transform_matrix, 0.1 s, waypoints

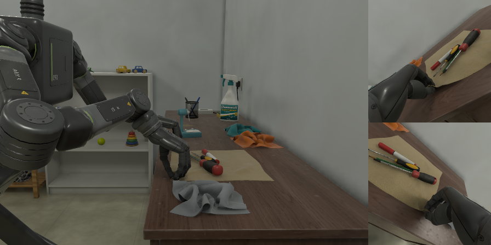R 442 -177 815, 3 0 -100, 100 -1 3, 2, tips 15 37 124, 21 54 126, 4 54 125, -13 48 121, -28 51 110. L 446 80 823, 35 -1 -94, -94 1 -35, 0, tips 15 -42 125, 21 -54 127, 3 -48 126, -13 -47 122, -27 -49 110. Base. Camera 429 -964 1108, 5 98 -18, 100 -4 1
right matrix: 0.008 1.000 0.030 0.442 1.000 -0.008 0.001 -0.177 0.002 0.030 -1.000 0.815; gripper: 0.002; thumb: 0.015 0.037 0.124; index: 0.021 0.054 0.126; middle: 0.004 0.054 0.125; ring: -0.013 0.048 0.121; little: -0.028 0.051 0.110
left matrix: -0.010 -0.938 0.346 0.446 -1.000 0.008 -0.007 0.080 0.004 -0.346 -0.938 0.823; gripper: 0.000; thumb: 0.015 -0.042 0.125; index: 0.021 -0.054 0.127; middle: 0.003 -0.048 0.126; ring: -0.013 -0.047 0.122; little: -0.027 -0.049 0.110
base: 0.000 0.000 0.000

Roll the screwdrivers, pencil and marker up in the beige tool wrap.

right matrix: 0.010 0.999 0.037 0.443 1.000 -0.009 -0.004 -0.178 -0.003 0.037 -0.999 0.813; gripper: 0.000; thumb: 0.015 0.044 0.125; index: 0.021 0.047 0.125; middle: 0.004 0.048 0.125; ring: -0.013 0.047 0.121; little: -0.028 0.049 0.110
left matrix: -0.009 -0.941 0.337 0.446 -1.000 0.009 -0.003 0.080 0.000 -0.337 -0.941 0.823; thumb: 0.017 -0.064 0.116; index: 0.020 -0.040 0.120; middle: 0.004 -0.041 0.122; ring: -0.013 -0.048 0.122
